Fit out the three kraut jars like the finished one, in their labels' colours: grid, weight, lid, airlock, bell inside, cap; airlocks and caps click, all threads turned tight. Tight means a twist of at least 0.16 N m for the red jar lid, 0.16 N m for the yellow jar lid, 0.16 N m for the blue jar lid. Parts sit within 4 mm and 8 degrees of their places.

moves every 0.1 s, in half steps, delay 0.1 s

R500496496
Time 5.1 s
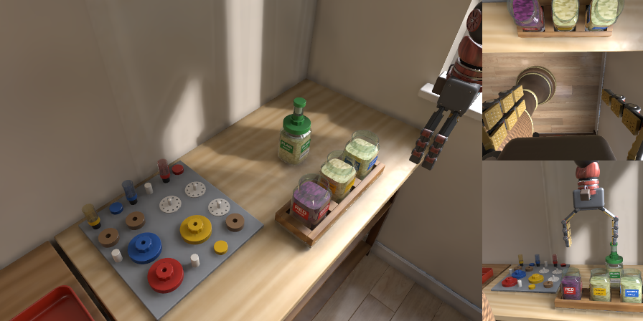C544 R604626394500600500567500575132e605491312

B502500500
B507500499
B514499498
B521498498
B527498497
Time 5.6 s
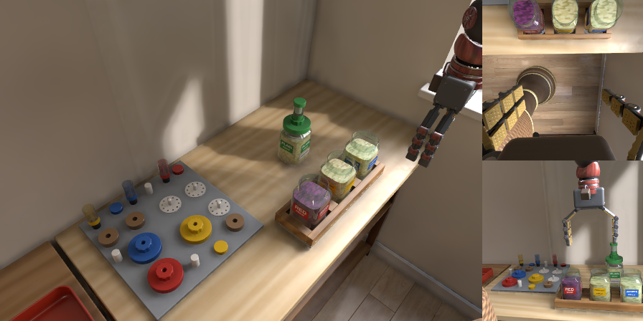C544 R602625397500600500567500574132e603491314

B532498497
B536498496
B538498496
R502496495 B539497496
B539497496
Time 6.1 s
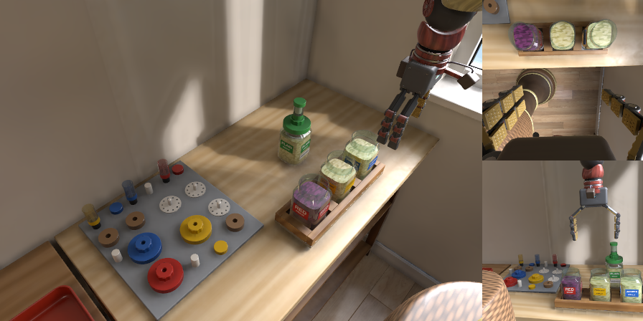C544 R590626411500600500568500574132e592491327

B538498496
B535498496
B530498496
B525498497
B519499498
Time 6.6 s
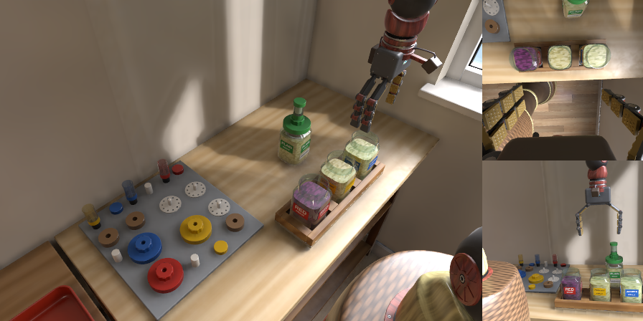C544 R580626424500600500569500572132e579491340

B512499499
hold
hold
hold
R499502497
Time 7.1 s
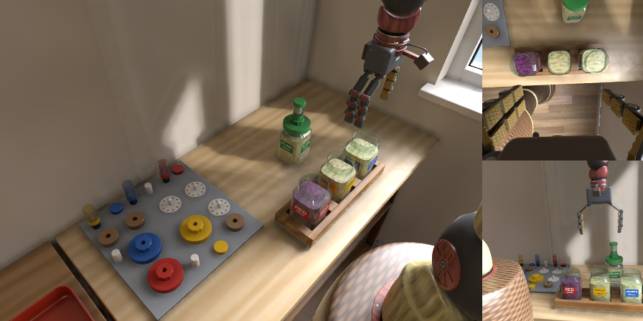C544 R578625427500600500569500572132e576491344

R496514500e498520510
R496530500e499536506
R499544497e499546506
R502546496e499546508
R502542494e499544506
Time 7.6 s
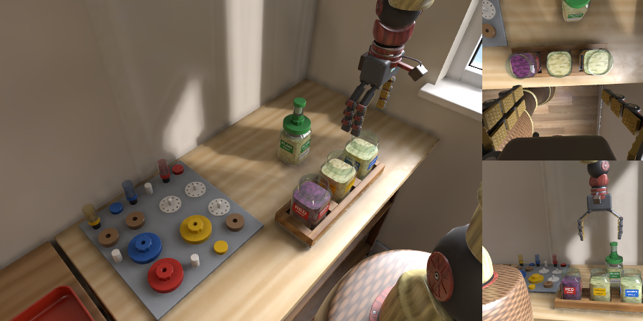C544 R577635427500600500569500572132e576499346

R502536496e498542504
R500536496e498542504
R499534497e498542504
R499526497e498538499
Re499524497
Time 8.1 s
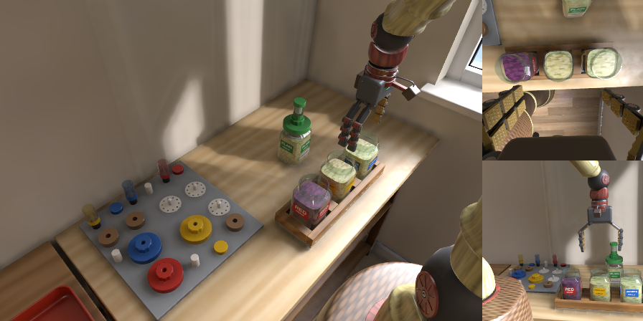C544 R577646427500600500569500572132e576510345

hold
hold
hold
hold
R484498496500500500460
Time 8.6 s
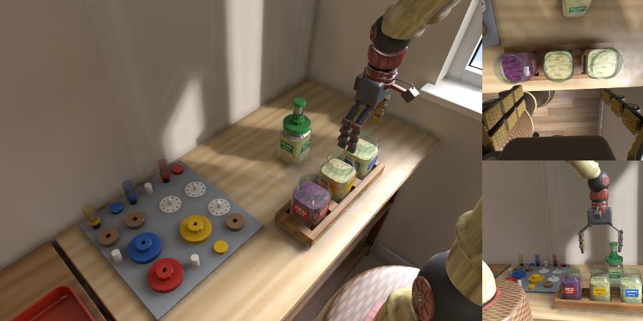C544 R578646427500600500569500572132e576511345

R461498494500500500460
R427500493500500500460
R397502491
R377508489500500500460
R370512488502500501460
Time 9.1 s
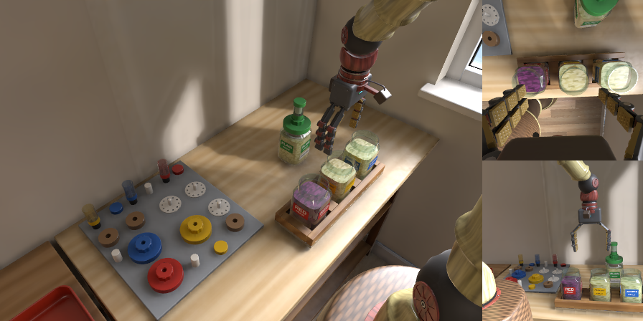C544 R559646426501600500569500572121e570511345

R368516489501500503460
R369518490499498502460
R370524488499498502460
R370526488500500504460
R370528488500500504460
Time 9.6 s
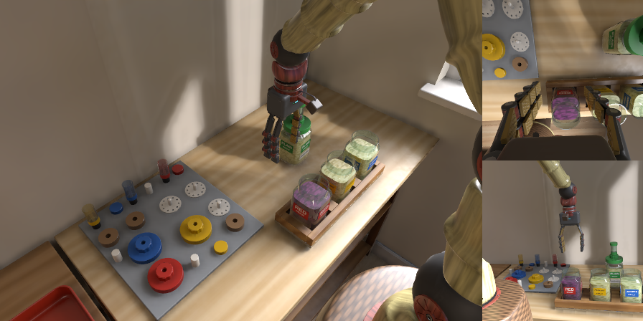C544 R523653424502600500569499572076e555515349

R370530488501500503460
R369532490501500503468
R369534490
R372534489
R372534489
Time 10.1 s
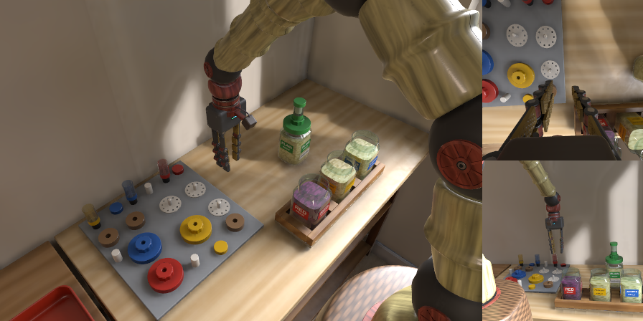C544 R488662422501600500569499572031e537524355

R371532491
R373532492
R380530490
R392526493
R422518495
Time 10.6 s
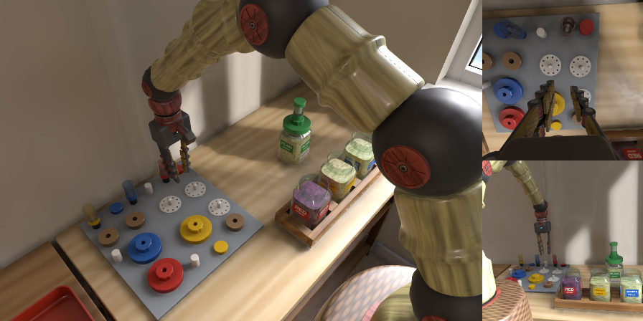C544 R451672419501600500569499572030e513542359

R453508498
R481500498
hold
hold
hold
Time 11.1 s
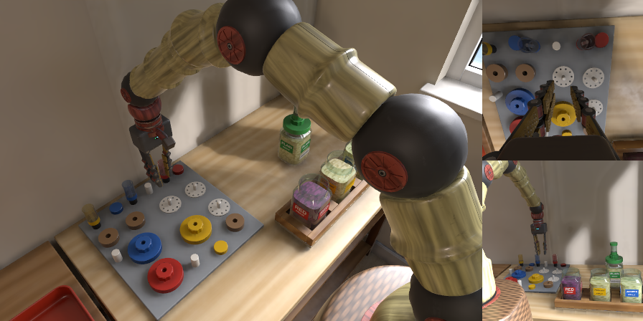C544 R444674418500600500569500572030e509545359

hold
hold
R504496502
hold
hold
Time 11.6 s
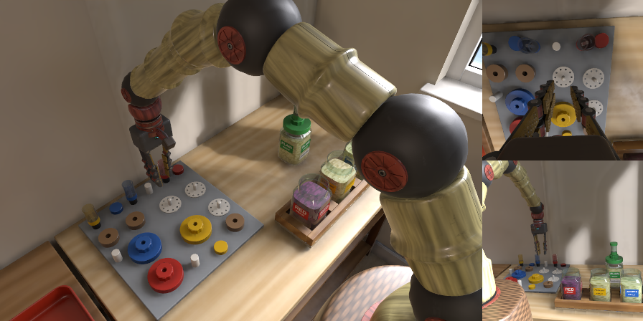C544 R444674419500600500569500572030e509545359

hold
R504510500
R507528499
R509552499
R506566501
R506576501
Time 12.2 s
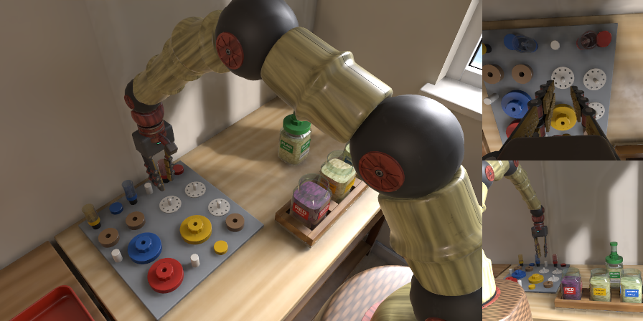C544 R445682419500600500569500572030e507551362

R504572502
R505560498
R505544498
R503520499
hold
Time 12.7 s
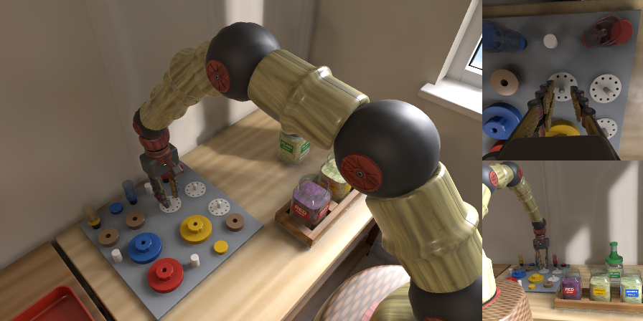C544 R445699419500600500569500572030e504559365

hold
hold
hold
hold
R502498501500498500470
hold
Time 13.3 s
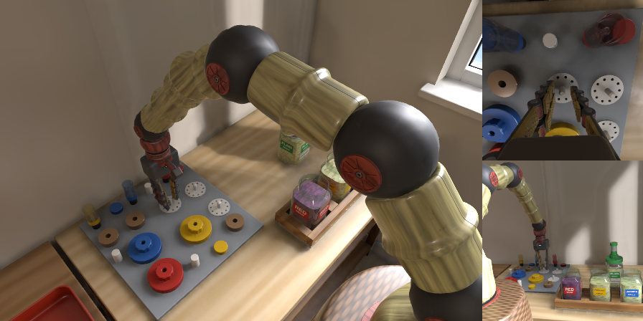C544 R445700419500600500569500572030e504560365

hold
hold
hold
hold
hold
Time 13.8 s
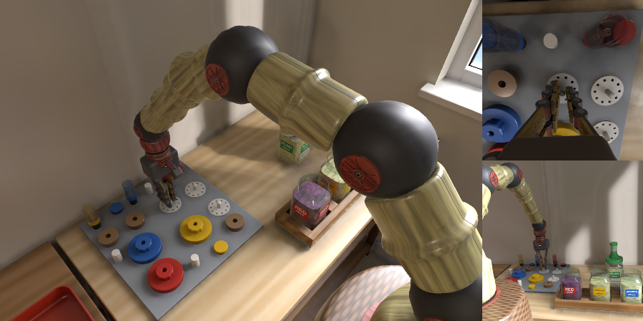C544 R445700419500600500569500573011e504560365

hold
hold
hold
R504490500
R504480500
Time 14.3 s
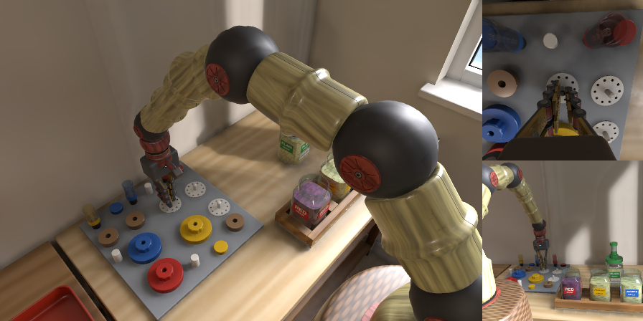C544 R445699419500600500569500573009e504560365

R516460498
R536436496
R564418492
R592412489
R610418486
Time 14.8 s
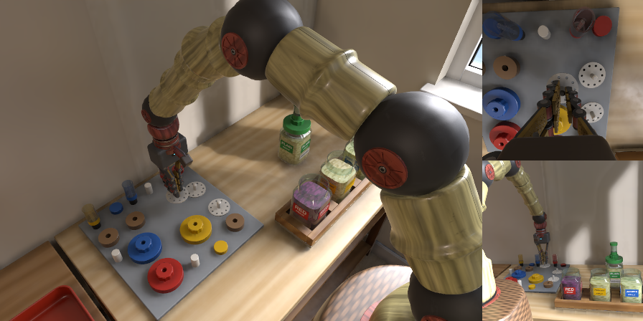C544 R457683417499600501568500573009e515543360

R617426486
R618434487
R621438486
R625442486
R628448485
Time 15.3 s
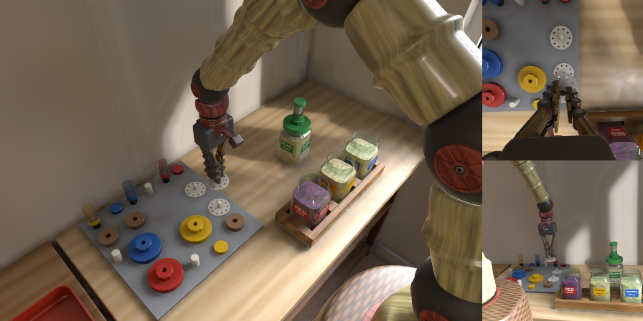C544 R486667414499600501568500573009e532527353

R630454486
R631458484
R633466485
R633474483
R631484484
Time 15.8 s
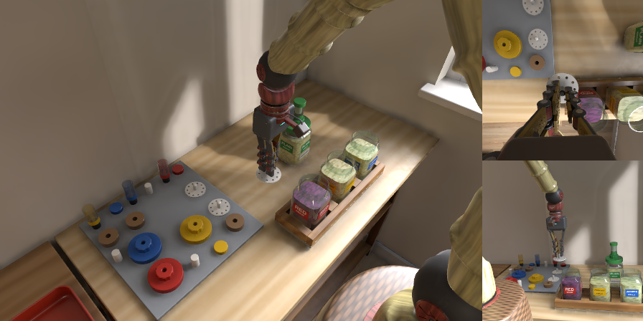C544 R521656410499600501569500573009e553514343

R624494485
R603500487
R569504490499502497500
R537504494
R514502497
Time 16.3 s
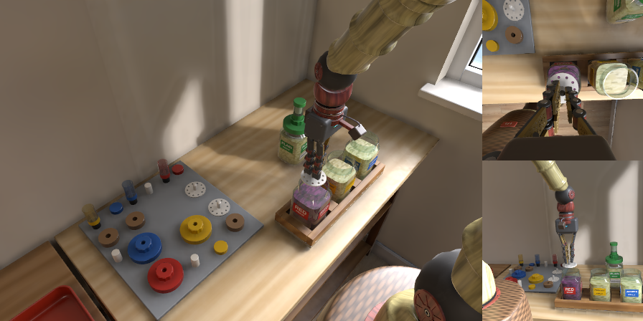C544 R548656407499600500569501572009e565510337

hold
hold
hold
hold
hold
